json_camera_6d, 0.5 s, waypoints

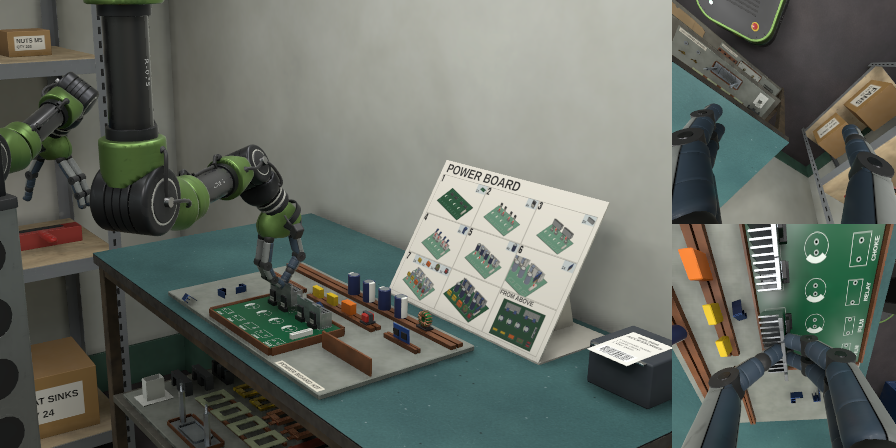R -105 104 1700, 1 96 28, -82 17 -55, 0, tips 0 -8 145, 12 8 146, -12 8 147. L -603 -57 1914, 0 96 28, -94 -10 34, 126, tips 0 75 145, 12 -74 147, -12 -74 147. Base. Camera 654, 0 -96 -28
{"right": {"position": [-0.105, 0.104, 1.700], "rotation": [0.575, 0.227, -0.786, -0.818, 0.168, -0.550], "gripper": 0.000, "thumb": [0.000, -0.008, 0.145], "index": [0.012, 0.008, 0.146], "middle": [-0.012, 0.008, 0.147]}, "left": {"position": [-0.603, -0.057, 1.914], "rotation": [-0.352, 0.263, -0.898, -0.936, -0.099, 0.338], "gripper": 0.126, "thumb": [0.000, 0.075, 0.145], "index": [0.012, -0.074, 0.147], "middle": [-0.012, -0.074, 0.147]}, "base": [0.000, 0.000, 0.000]}

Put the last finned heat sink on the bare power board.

{"right": {"position": [-0.108, 0.113, 1.701], "rotation": [0.575, 0.220, -0.788, -0.818, 0.162, -0.552], "gripper": 0.000, "thumb": [0.000, 0.003, 0.139], "index": [0.012, -0.003, 0.142], "middle": [-0.012, -0.002, 0.142]}, "left": {"position": [-0.602, -0.057, 1.914], "rotation": [-0.352, 0.263, -0.898, -0.936, -0.099, 0.338], "gripper": 0.126, "thumb": [0.000, 0.075, 0.145], "index": [0.012, -0.074, 0.147], "middle": [-0.012, -0.074, 0.147]}, "base": [0.000, 0.000, 0.001]}
